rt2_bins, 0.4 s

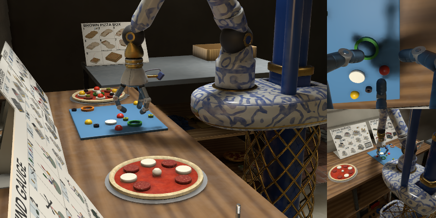R 418 -31 72, 0 0 -100, 59 81 0, 58, tips 0 -37 138, 32 18 138, -32 18 139. Base. Camera 743 1281 459, -30 -91 -27, -95 31 -1

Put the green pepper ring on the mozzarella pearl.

0 125 107 118 128 128 130 150 128 128 128 128 128 128 128 128 128 128 128 128
